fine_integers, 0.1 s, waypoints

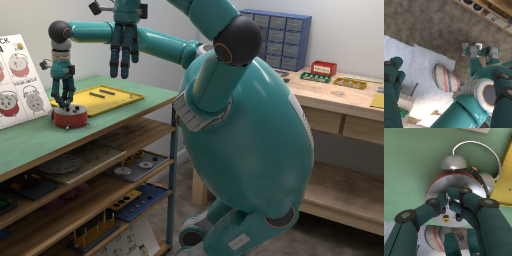R 569 -55 78, 1 0 -100, -23 -97 0, 0, tips 0 -8 145, 12 6 146, -12 8 146. L 249 362 328, 0 0 -100, 0 -100 0, 126, tips 0 75 145, 12 -74 147, -12 -74 147. Base. Camera 14 1334 559, 8 -93 -36, -99 -11 6
56850,-5453,7772,-31184,3700,-92,0,0,-791,14494,1152,646,14618,-1152,750,14631,24851,36239,32757,-31414,-1,-2,12610,0,7514,14544,1151,-7408,14653,-1152,-7408,14653,0,0,0

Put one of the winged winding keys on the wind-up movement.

56793,-5423,7821,-31210,3664,-102,45,0,-1017,14506,1152,874,14616,-1152,985,14608,24843,36239,32755,-31419,8,-6,12610,0,7514,14544,1151,-7408,14653,-1152,-7408,14653,39,1,-4
